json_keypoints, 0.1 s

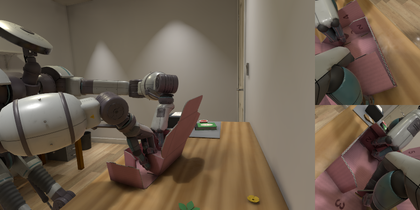R 780 -133 45, 25 -4 -97, 19 98 1, 0, tips 20 50 152, 25 66 155, 9 55 78. L 778 65 57, 1 41 -91, 4 91 41, 13, tips 19 -36 152, 30 -57 153, 6 -83 153. Base. Camera 1033 -727 351, -32 93 -16, 95 32 -6
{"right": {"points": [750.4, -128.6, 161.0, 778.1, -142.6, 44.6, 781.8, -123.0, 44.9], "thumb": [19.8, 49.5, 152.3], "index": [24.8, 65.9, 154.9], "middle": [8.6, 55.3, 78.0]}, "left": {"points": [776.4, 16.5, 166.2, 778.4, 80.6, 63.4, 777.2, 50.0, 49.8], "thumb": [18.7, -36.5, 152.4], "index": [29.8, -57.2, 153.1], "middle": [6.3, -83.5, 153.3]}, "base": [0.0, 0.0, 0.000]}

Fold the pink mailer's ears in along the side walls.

{"right": {"points": [746.9, -128.4, 148.5, 773.2, -142.7, 31.8, 776.9, -123.0, 32.0], "thumb": [25.5, 80.2, 138.1], "index": [30.8, 34.2, 139.1], "middle": [8.6, 55.1, 78.7]}, "left": {"points": [776.8, 13.3, 163.5, 779.4, 73.3, 59.1, 778.6, 55.0, 50.6], "thumb": [23.8, -65.3, 143.1], "index": [27.8, -34.5, 140.5], "middle": [6.4, -82.8, 152.9]}, "base": [-0.2, 0.0, 0.000]}
